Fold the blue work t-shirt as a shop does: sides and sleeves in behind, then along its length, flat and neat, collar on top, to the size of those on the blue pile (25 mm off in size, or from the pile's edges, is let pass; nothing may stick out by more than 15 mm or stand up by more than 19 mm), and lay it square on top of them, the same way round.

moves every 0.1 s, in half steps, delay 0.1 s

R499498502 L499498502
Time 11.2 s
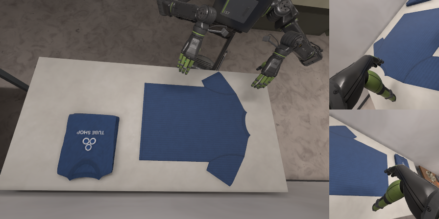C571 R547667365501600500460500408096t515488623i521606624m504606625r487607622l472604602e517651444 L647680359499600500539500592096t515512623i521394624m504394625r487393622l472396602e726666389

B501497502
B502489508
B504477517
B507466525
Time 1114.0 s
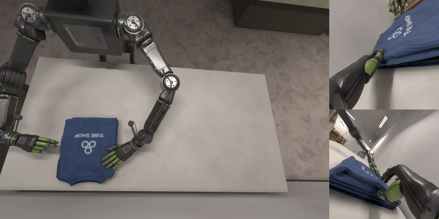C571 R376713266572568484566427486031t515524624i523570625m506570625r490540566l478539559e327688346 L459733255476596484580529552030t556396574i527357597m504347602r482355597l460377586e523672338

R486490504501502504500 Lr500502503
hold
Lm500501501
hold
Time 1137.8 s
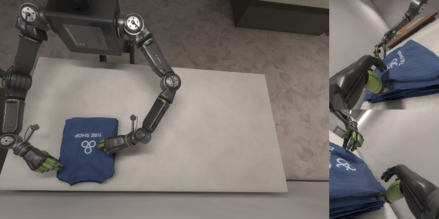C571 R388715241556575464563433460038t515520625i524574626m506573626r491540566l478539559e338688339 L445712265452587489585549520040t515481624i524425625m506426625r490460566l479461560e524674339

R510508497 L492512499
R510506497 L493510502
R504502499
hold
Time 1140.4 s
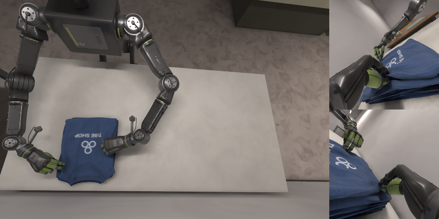C571 R390717240556575464563433460000t515541625i524548625m507548626r491540565l479539559e341687338 L443714265451586488584550520002t515465626i524447626m507449627r490460566l479461560e522676339

Rr500500497l501500497 Lt500490498i499503499m499505498r500500499
Rr500500497 Lt501485496i498504498m499506497r500500497l500499498
Rl500500498 Lt501481494i498505497m499508495l501500497
Rr499500497l500500498 Li498507497r500500497l501500497
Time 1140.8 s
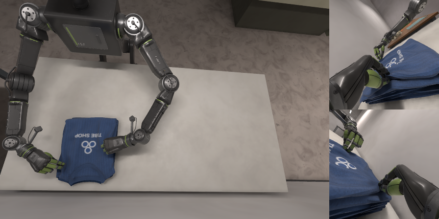C571 R390717240556575464563433460000t515541625i524547625m507548626r491540561l479540555e341687338 L443714265451586488584550520001t515465626i524448626m506449627r490460565l479461558e522676339

Rl500500498 Lr500500497l501500497
Rr500501497l500501498 Lr500500497
Rl500501498 Lr500500497l500500498
R499498504r500501498 L501500503r500500497l500500498
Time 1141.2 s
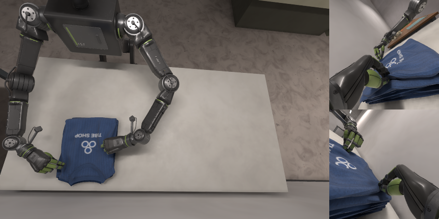C571 R390717240556575464563433460000t515541625i524547625m507548626r490540558l479540553e341687338 L443714265451586488584550520001t515464625i524448626m507449627r490460561l479461555e522676339

Rr499501499l500501499 Ll500500498
Rr499501499l500501499 Lr500499498l500499498
Rr500501499
Rr500502499 Lr499499498l500499499
R499500502 Ll500499499
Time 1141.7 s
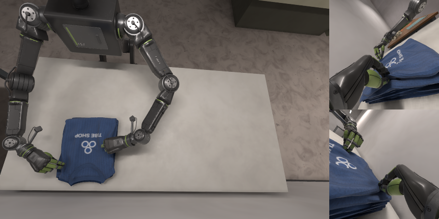C571 R390717240556575464563433460000t515541625i524547625m507548626r490542556l478542551e341688338 L444715265451586488584550520001t515464625i524448626m507449627r490459558l479460552e522677339

Lr500499499
Lr500498499l500499499
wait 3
R499496504 L503496503499500502500
R497494503 L506494502499500504500
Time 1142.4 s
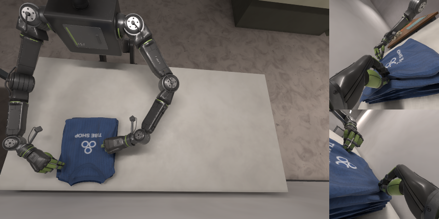C571 R390717240556575464563433460000t515541625i524547625m507548626r490543556l478542551e341688338 L444715265451586488584551520001t515464625i524448626m507449627r490457556l478458551e522677339

R495492502 L508492503498500506500
R495492502 L508492503497500508500
R494492504 L509492503499500508500
R494492504t501514495 L509492503499500508500
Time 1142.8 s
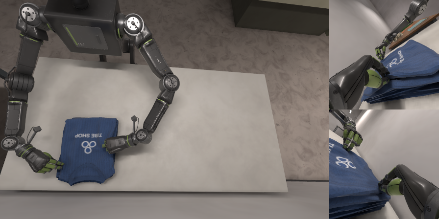C571 R389716240556575464563433460000t515541625i524547625m507548626r490543556l478542551e340687338 L445714265447584487582555519001t515464625i524448626m507449627r490457556l478458551e523678341

R493496502 L509494503497500509500
R493496502 L512498502496500511500
R492496504t500502499i500503501m499503499r500499501l500500501 L512500502498500512500
R492496504r500498505l501498504 L509500503498500512500e493526508
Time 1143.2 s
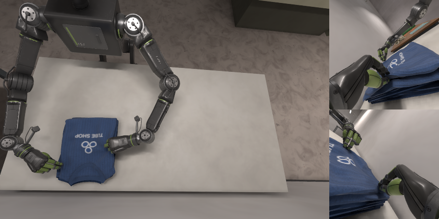C571 R387716240556575464563433460000t515541625i524547625m507548626r490543556l478542551e340687338 L448713265440579486577561518001t515464625i525448626m507449627r490457556l478458551e524681343

R493498502m499502499r500498507l501498506 L508500503496500511500e490528509
R493498502t500504499i499501500m500499499r500499506 L508500503497500509500e489524507
R495496502t500505499i499500500l500500503 L506498502499500508500e490518505
Rl500500501 L505500504499500508500e490516503
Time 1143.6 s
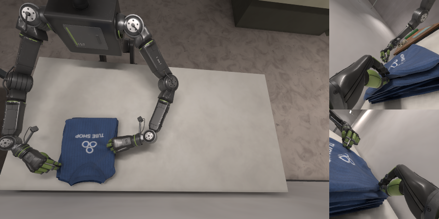C571 R386716240556575464563433460000t515541625i523549625m507551625r490541563l479540557e339687338 L449713265434574485572568517001t515464625i525448626m507448627r490457556l478458551e522687345

hold
R499498504t501504499 L501498503
R499498504
Rr500500501
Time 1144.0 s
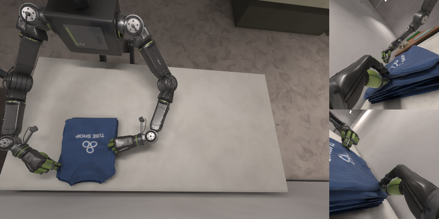C571 R385716240556575464563433460000t515542625i523550626m507551625r490541564l478540558e339687338 L450713265432572484570570516001t515464625i525448626m507448627r490457556l478458551e522688345

Rt500503499l500500501
hold
hold
hold
Rl501500500
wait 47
R503490503502500505500i500501500
R505484504507500511500t500499499i501503500m500503500e487478495
R506482506510500514500t500488500i502512501m500512500r500499501l500500501
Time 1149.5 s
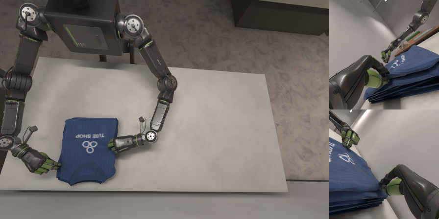C571 R386714240553578466565437458000t515541625i523550625m507552625r490541565l479540558e337685337 L450713265432572484570570516001t515464625i525448626m507448627r490457556l478458551e522688345

R506484506511500517500t501482500i502522501m501522502
R508484507512500521500t501480500i500520500m499516500 L499498502
R509484505514500522500i499513499m499511499r500500501
R509488503514500522500i499506499m499505499
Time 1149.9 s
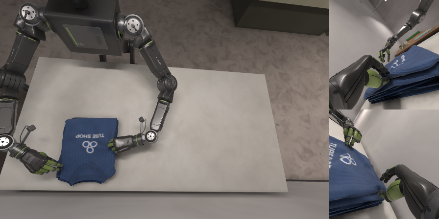C571 R387712241541587474573451453035t515521625i524572626m506571625r490540566l479540559e335678336 L449713265432572484570570516001t515464625i525448626m507448627r490457556l478458551e522688345

R511494504512500519500
R509498503509500516500
R508502503507500515500
R508504503508500513500
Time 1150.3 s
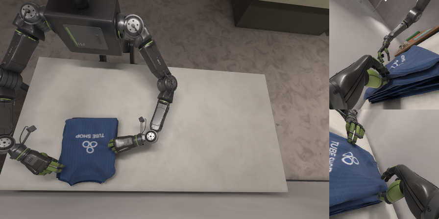C571 R389712241529594481579466449040t515519624i524574626m506574625r490540566l479540559e337673333 L449713265432572484570570516001t515464625i525448626m507448627r490457556l478458551e522688345

R508506503509500512500
R506508502507500511500
R501508503504500508500
R501510504
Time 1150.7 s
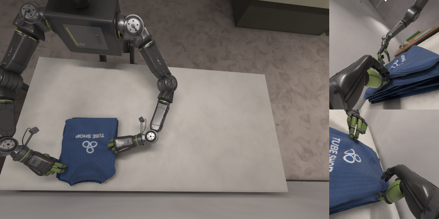C571 R390714241522597486581474448040t515519624i524574626m506574625r490540566l479540559e340670330 L450713265432572484570570516001t515464625i525448626m507448627r490457556l478458551e522688345

R499512504
R499512502499500502500
R499512502
R501510503502500501500
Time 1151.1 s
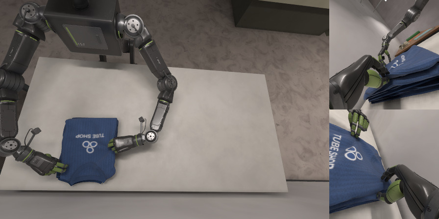C571 R390718241520597486582475448040t515519624i524574626m506574625r490540566l479540559e341672330 L450713265432572484570570516001t515464625i525448626m507448627r490457556l478458551e522688345

R501508503
hold
R499500504
hold
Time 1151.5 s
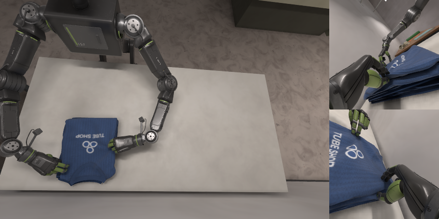C571 R390719241521597487581476447040t515519624i524574626m506574625r490540566l479540559e342672330 L450713265432572484570570516001t515464625i525448626m507448627r490457556l478458551e522688345

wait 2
Rt500506500i500494500m500495500
hold
Rt500506500i500494500m500495500
R501496503t500505500i500494500m500495500
Rt500504500i500494500m500495500
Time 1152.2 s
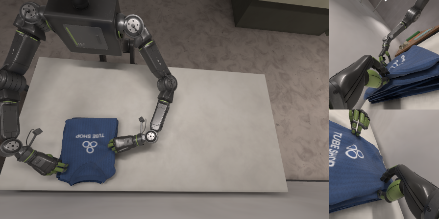C571 R390719241521597487581476447028t515525624i524568626m506569625r490540566l479540559e342672330 L450713265432572484570570516001t515464625i525448626m507448627r490457556l478458551e522688345

Rt499504500i500494500m500495500
Rt499505500i500494500m500495500
Rt500505500i500494500m500495500
Rt500505500i500494500m500495500
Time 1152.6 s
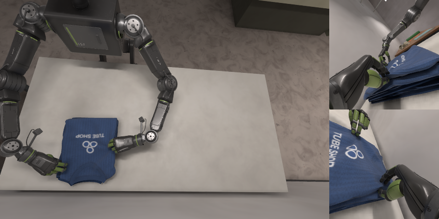C571 R390719241521597487582476447016t515530625i524560626m506563626r490540566l479540559e342672330 L450713265432572484570570516001t515464625i525448626m507448627r490457556l478458551e522688345

Rt500505500i500493500m500495500
Rt500505500i500493500m500494500
Rt500505500i500493499m500494500
Rt500506500i499493498m500494500
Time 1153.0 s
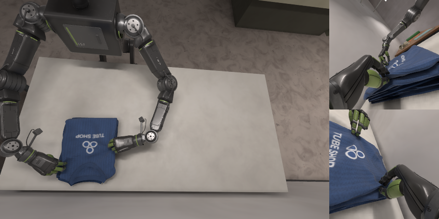C571 R390719241521597487582476447003t515536625i524553626m506556626r490540566l479540559e342672330 L450713265432572484570570516001t515464625i525448626m507448627r490457556l478458551e522688345

Rt500506499m500494499
Rt500509499m500493499
Rt500507498i499497499m500497498
Rt501511497i498495498m499495497r500500499l500500499
Rt501516495i497492497m499493496r500500497l500500497
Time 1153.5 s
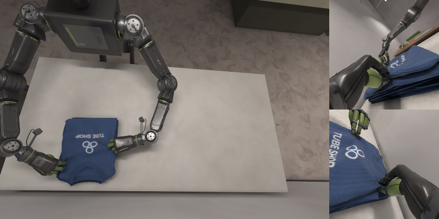C571 R390719241521597487582476447000t515537626i525551626m506553626r490540566l479540559e342672330 L450713265432572484570570516001t515464625i525448626m507448627r490457556l478458551e522688345

Rt501518494i497491497m499491496
Rr500500497l501500497
Rr500500497l501501498
Rr500500497l501501498
R501498503r500500497l500500498
